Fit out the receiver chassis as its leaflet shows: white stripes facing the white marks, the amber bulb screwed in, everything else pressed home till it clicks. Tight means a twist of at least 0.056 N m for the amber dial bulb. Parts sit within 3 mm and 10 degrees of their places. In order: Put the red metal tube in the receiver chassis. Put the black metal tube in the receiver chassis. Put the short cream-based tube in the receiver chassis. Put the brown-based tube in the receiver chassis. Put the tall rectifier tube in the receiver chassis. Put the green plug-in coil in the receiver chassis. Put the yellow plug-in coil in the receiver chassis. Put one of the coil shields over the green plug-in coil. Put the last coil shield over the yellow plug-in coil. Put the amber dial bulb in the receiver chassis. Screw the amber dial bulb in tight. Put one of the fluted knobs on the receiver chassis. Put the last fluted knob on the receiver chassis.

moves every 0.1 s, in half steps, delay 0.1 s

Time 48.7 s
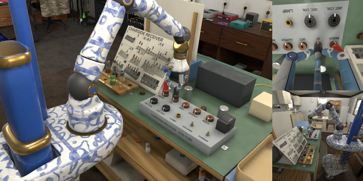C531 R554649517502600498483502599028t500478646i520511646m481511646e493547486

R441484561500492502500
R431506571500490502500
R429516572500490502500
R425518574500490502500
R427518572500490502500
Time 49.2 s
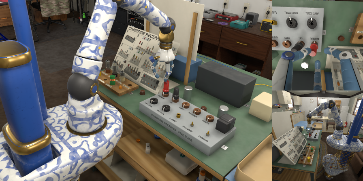C531 R536645534502600499476501597041t500471646i525514647m476514647e483544488

R427518572500490502500
R429518574500490502500
R427518574500490502500
R427516574502490502500
R427516572502490502500e459516537
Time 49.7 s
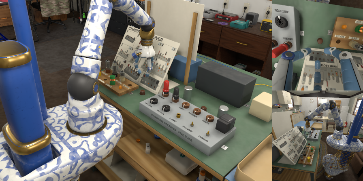C531 R515649554501600499467502594041t500471646i525515647m475514647e477547495

R427516574502490502500
R427518574502490502500
R427520572500490502500
R432526567500492500500
R451544549502494500500
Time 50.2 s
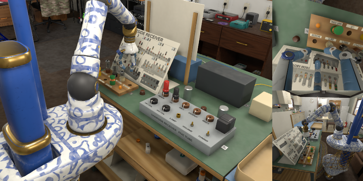C531 R493653574500600499458501591041t500471646i525515647m475514647e470553506

R473560530502496502500
R490554512
R500540502
R504520499
R504510499
